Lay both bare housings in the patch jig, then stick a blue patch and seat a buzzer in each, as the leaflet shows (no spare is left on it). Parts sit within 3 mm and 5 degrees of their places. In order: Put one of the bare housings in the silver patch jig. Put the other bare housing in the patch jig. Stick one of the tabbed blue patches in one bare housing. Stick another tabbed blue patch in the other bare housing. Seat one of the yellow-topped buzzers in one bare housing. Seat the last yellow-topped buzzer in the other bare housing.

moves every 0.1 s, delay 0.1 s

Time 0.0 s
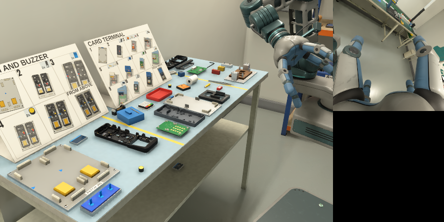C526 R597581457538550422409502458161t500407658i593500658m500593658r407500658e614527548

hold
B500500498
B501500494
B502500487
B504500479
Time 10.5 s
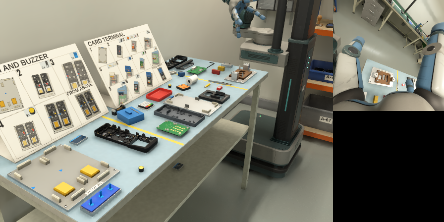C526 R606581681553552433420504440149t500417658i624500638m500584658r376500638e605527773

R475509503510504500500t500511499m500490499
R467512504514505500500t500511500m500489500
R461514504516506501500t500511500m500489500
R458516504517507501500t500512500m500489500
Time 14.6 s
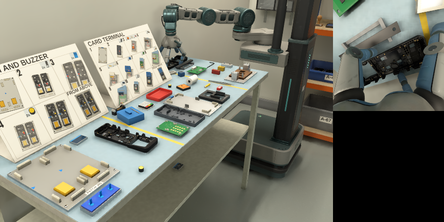C526 R504642697503600509404500529085t500448658i625500637m500552658r375500637e554585731

hold
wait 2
Rt500505500m500495500
hold
Rt500505500m500495500
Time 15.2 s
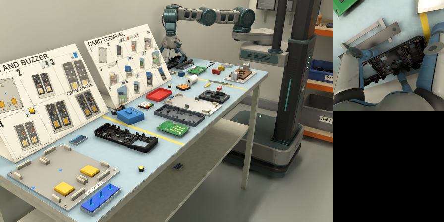C526 R504642697503600509404500529079t500452658i625500637m500549658r375500637e554585731

Rt500501500m500499500
Rt500504499i496500503m500494499r504500503
Ri493500506r507500506
Rm500493499
Ri495500504r505500504
Ri494500505r506500505
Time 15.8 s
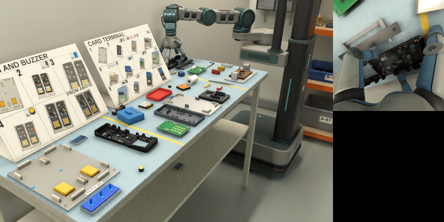C526 R504642697503600509404500529077t500453657i619500643m500548658r381500643e554585731

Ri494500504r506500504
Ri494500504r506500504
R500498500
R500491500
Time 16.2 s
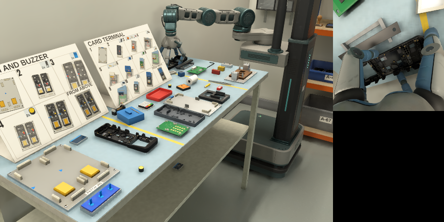C526 R504642697503600509404500529076t500453657i613500646m500548658r389500648e554585731

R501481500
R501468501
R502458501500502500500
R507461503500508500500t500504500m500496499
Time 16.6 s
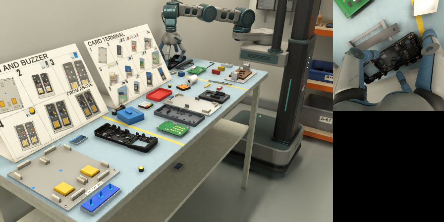C526 R504632697503600509404500529069t500456657i611500648m500543657r389500648e556573731

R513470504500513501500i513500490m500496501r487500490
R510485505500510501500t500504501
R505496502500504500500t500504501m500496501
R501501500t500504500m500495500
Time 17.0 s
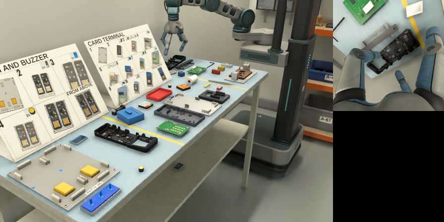C526 R508622699502600508409499542061t500460657i621500640m500539658r379500640e559565733

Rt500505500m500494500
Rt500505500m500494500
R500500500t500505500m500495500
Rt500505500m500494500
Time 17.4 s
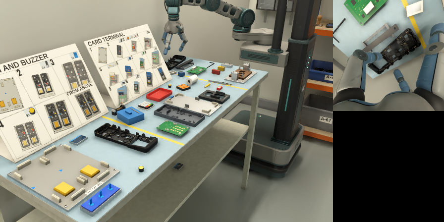C526 R508622698503600508409499542046t500467658i624500638m500532658r376500638e559565733

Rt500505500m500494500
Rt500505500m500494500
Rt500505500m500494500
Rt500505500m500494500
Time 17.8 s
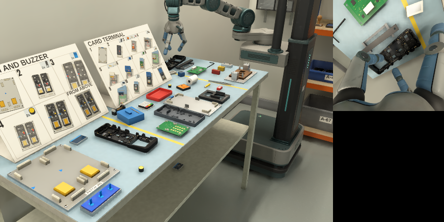C526 R508622698503600508409499542033t500473658i624500638m500525658r376500638e559565733

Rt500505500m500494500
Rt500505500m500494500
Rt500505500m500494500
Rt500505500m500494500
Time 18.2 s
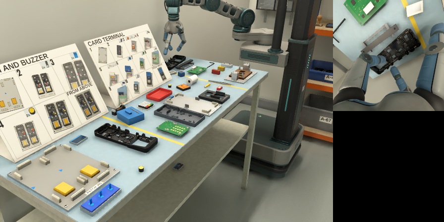C526 R508622698503600508409499542021t500478658i624500638m500519658r376500638e559565733

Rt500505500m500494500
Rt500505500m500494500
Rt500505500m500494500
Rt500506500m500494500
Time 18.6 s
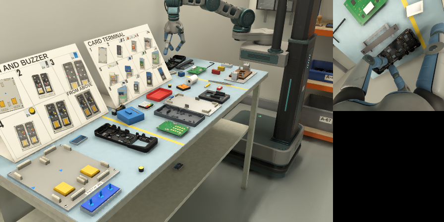C526 R508622698503600508409499542008t500485658i624500638m500512658r376500638e559565733

Rt500506500m500494500
Rt500494500m500509500
R500502500500499500500t500481499m500522499
R499504500500498500500t500470499m500533499
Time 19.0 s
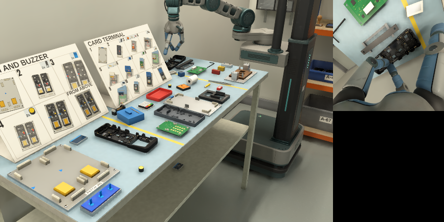C526 R508622698503600508409499542007t500485658i624500638m500512658r376500638e559565733

R498505500500497500500t500470500m500536499
R499504500500497500500t500477500
R499504500500497500500
R499504500500497500500
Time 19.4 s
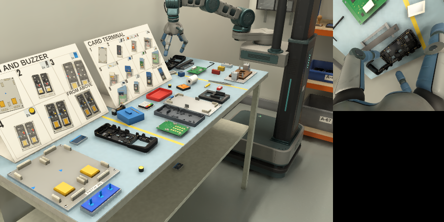C526 R508624698503600509407499537082t500450657i624500638m500550657r376500638e558567733

R499505500500497500500m500502500
R499505500500497500500
R498504500500497500500
R498504499500497500500
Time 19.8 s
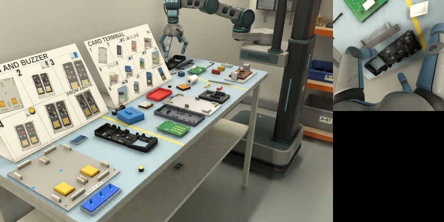C526 R507626698502600509406499533085t500448657i624500638m500552657r376500638e557570733

R499505499500497500500
R499505500500497500500
R499504501500498500500
R499504500500498500500
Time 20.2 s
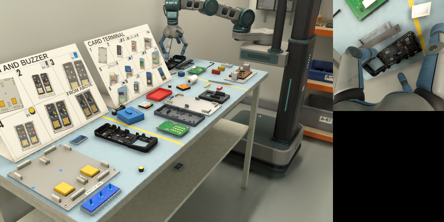C526 R506628698502600509404500530085t500448657i624500638m500552657r376500638e557572732

R498504500500497500500
R498504500500497500500
R499504500500497500500
R499505500500497500500
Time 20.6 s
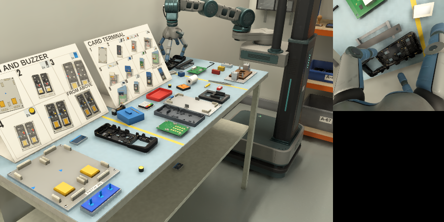C526 R506630698502600509403500526085t500448657i624500638m500552657r376500638e556574732

R499505500500497500500
R498504500500498500500
R499504499500497500500
R499504499500497500500
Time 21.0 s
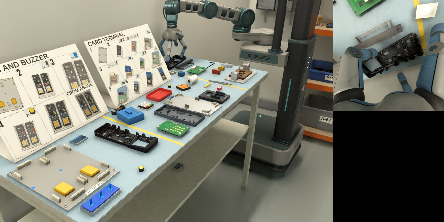C526 R505632698502600509402500522085t500448657i624500638m500552657r376500638e556576732

R499504499500497500500
R499503500500498500500
R499502500
R500501500
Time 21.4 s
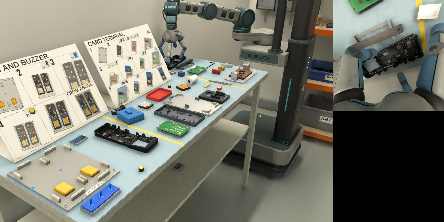C526 R505633698502600509402500518085t500448657i624500638m500552657r376500638e555577731

hold
hold
hold
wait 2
R500508500
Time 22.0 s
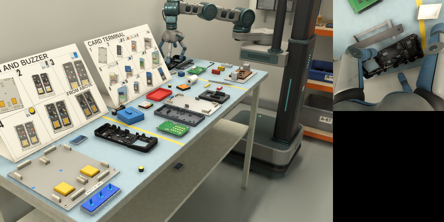C526 R505633698502600509402500519085t500448657i624500638m500552657r376500638e555577731

R500516500
R500518501
R500514501
R500511501
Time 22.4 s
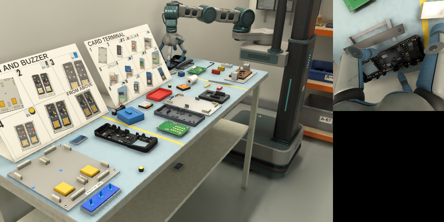C526 R505640698502600509402500519085t500448657i624500638m500552657r376500638e554584732

R500509499
hold
R500501500
hold
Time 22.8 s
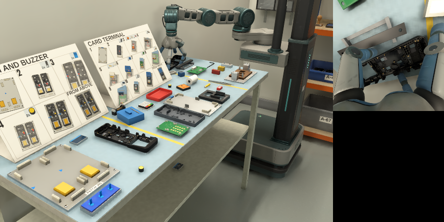C526 R505642698502600509402500519085t500448657i624500638m500552657r376500638e554586732

hold
Rt500505500m500495500
hold
Rt500505500m500495500
Rt500501500m500499500
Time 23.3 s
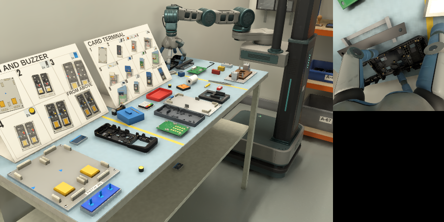C526 R505642698502600509402500519078t500452658i624500638m500549658r376500638e554586732

Rt500503499i498500502m500495499r502500502
Ri495500505r505500504
Ri493500506m500494499r507500506
Rt500503500i494500505r507500505
Rr506500505
Ri496500503r505500504
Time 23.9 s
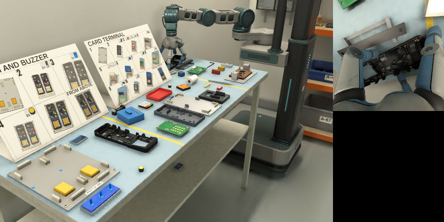C526 R505642698502600509402500519077t500452657i617500644m500548657r384500644e554586732

Ri496500503r504500503
R500499500
R500493500
R500485500
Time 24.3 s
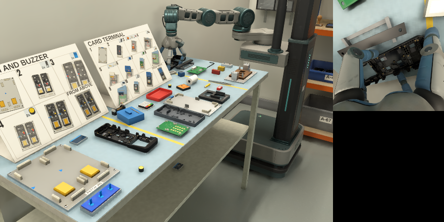C526 R505642698502600509402500519077t500453657i615500646m500548657r388500648e554585732

R501478500t500504499i497500502r501500501
R501474501
R502466502500502500500
R505461502500506500500
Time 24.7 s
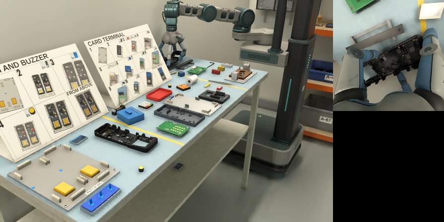C526 R505633698502600509402500519076t500453657i613500647m500548657r389500649e556575732

R511470503500511500500
R515485505500516501500
R516495507499518501500
R517498507499519500500
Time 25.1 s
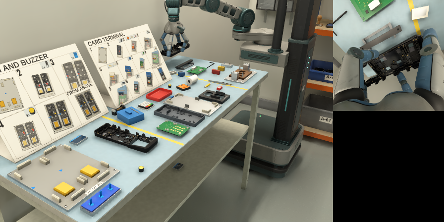C526 R509622699502600509407499536076t500453657i613500647m500548657r389500649e559565736

R518499506499519500500
R517499505499518500500
R517499507499518500500e506495513
R517499506499519500500e506495512
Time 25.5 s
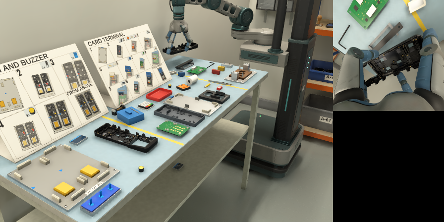C526 R517621702503600506422498562076t500453657i613500647m500548657r389500649e562563742

R517499505499519500500
R518498506499518499500
R518498507499518499500
R517499506499518500500
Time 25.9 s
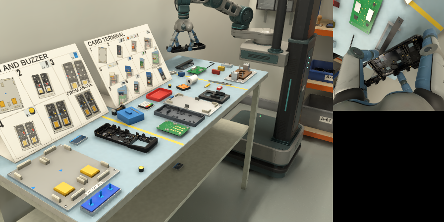C526 R524621704504600504439499579076t500453657i613500647m500548657r389500649e566562748

R517499506499519500500
R517499506499519499500e516495515
R517498506499518499500e520494516
R517498506499518499500e519495515
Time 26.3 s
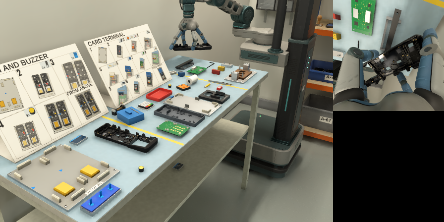C526 R531621706505600502463500593076t500453657i613500647m500548657r389500649e573561754

R517498506500518499500e520494513
R517498505500518499500
R517498505499518499500
R517498506499518500500
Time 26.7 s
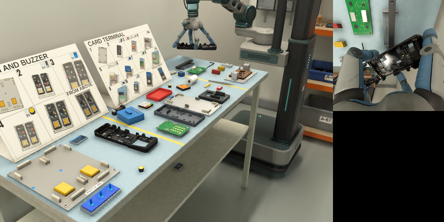C526 R539620708506600500492501600076t500453657i613500647m500548657r389500649e581558759

R517499506500518499500e522491512
R517498506500518499500e523486510
R516498505500517499500e521485509
R515498505500516499500e517486508
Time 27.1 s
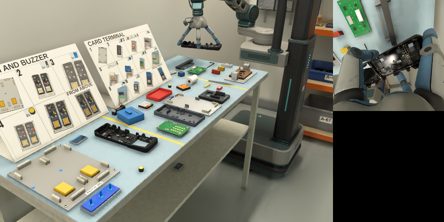C526 R545619710506600498516501599076t500453657i613500647m500548657r389500649e590553763

R512498504500513500500e515488506
R509499504500510500500e511491505
R506499503500506500500e507491503
R504499502500504499500
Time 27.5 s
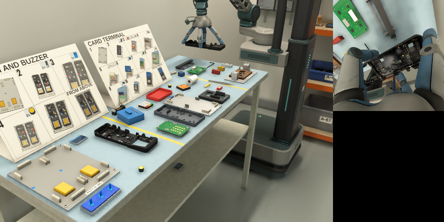C526 R550619712506600497534501594076t500453657i613500647m500548657r389500649e595549765

hold
hold
hold
hold
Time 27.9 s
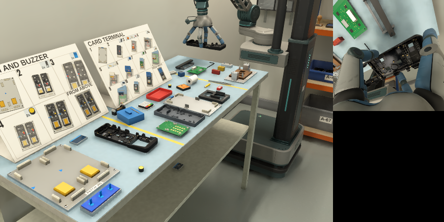C526 R550619712507600497535501594076t500453657i613500647m500548657r389500649e595548765

B497500497
B493500491
B488500484
B482500477
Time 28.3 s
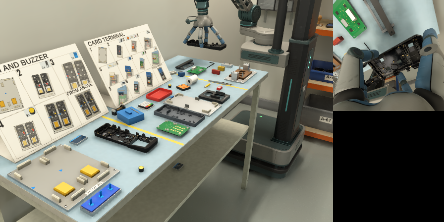C526 R552619714507600496538501592076t500453657i613500647m500548657r389500649e598548765

B477501471
B473501465
R500500501 B468501461
B463501456
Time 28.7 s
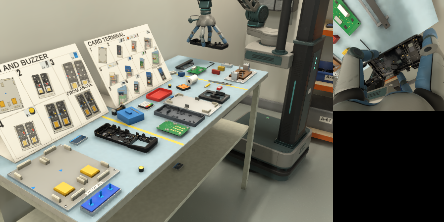C526 R557619718507600496547501588076t500453657i613500647m500548657r389500649e608548765

B459502450
B455502444
R500499501500501501500 B451503440
R500499500 B448503436
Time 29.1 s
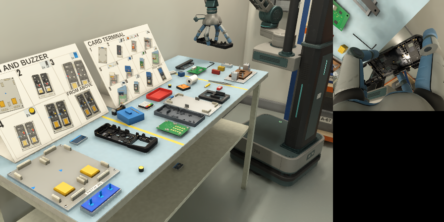C526 R568619725506600495561501579076t500453657i613500647m500548657r389500649e627548763

B445504432
B442504429
B439504427
B437504425
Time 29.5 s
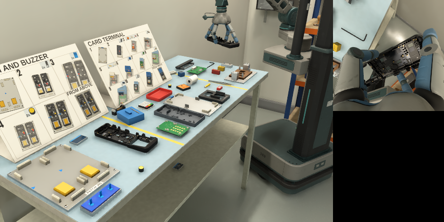C526 R583619731504600494577501564076t500453657i613500647m500548657r389500649e649548755

B435505421
B434505418
B433506418
R500500500 B433506418
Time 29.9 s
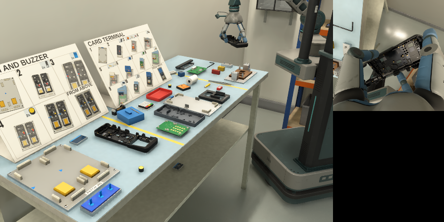C526 R602619733502600493591501542076t500453657i613500647m500548657r389500649e671548740

B432506419
B432506420
B433506419
B434506420
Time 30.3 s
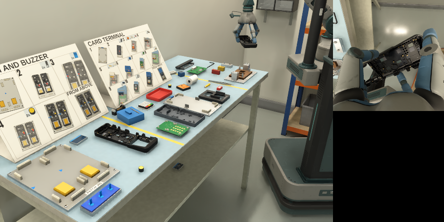C526 R623619730500600493599501514076t500453657i613500647m500548657r389500649e690548719

B435505423
B437505425
B439505426
B442505429
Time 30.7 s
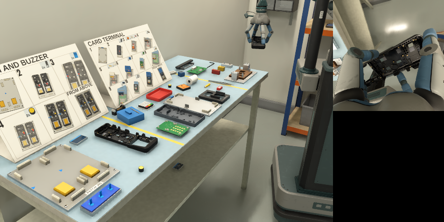C526 R639619723498600493600501491076t500453657i613500647m500548657r389500649e702548696

B445504434
B448504438
B451504442
R500500500 B455503447
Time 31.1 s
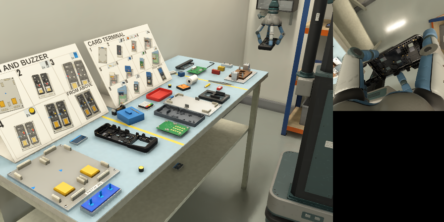C526 R650619715497600493596501473076t500453657i613500647m500548657r389500649e707548675

R499500500 B459503454
B463502459
B467502465
B472502470
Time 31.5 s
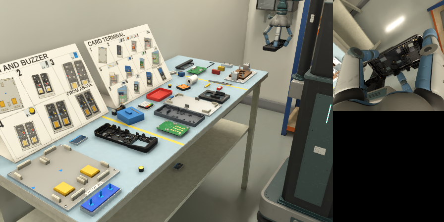C526 R658619707496600494591501458076t500453657i613500647m500548657r389500649e708548660

R500500500 B477501476
B482501484
R499500500499499500500 B487501489
B492501493
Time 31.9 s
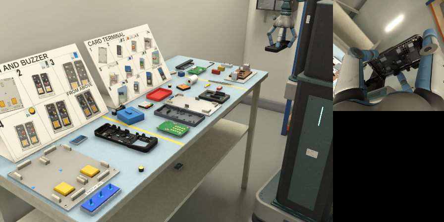C526 R660619703496600494589501454076t500453657i613500647m500548657r389500649e707548652

hold
hold
hold
hold
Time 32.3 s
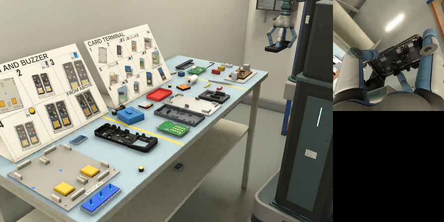C526 R659619703496600493589501454076t500453657i613500647m500548657r389500649e707548652

hold
B500500500
B497500502
B492500504
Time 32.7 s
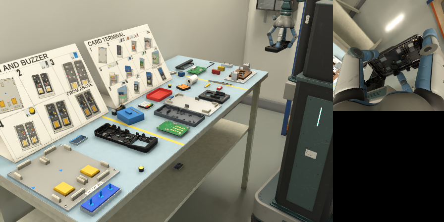C526 R659619702496600493589501454076t500453657i613500647m500548657r389500649e707548652

B486500507
B480500511
B474499515
B468499519
